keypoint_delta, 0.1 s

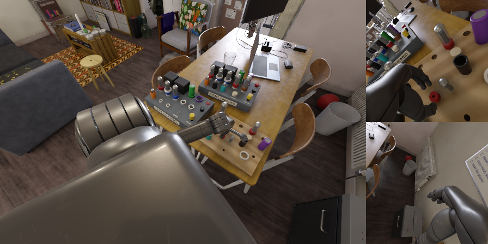R 597 116 33, 0 100 0, 85 0 53, 96, tips 15 -12 123, 21 106 124, 4 106 125, -13 107 122, -28 104 102. L 212 649 390, 0 100 0, -62 0 -79, 36, tips 15 -21 124, 24 -72 125, 6 -73 125, -10 -40 66, -21 -39 59. Base. Head 58 54. Camera 1451, 0 81 58, 100 0 0

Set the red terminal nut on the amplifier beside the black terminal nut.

R500500500500500500500500500 L499500500504500504499500497t500500500i500500500m500500500r500500500l500500499 B500500500
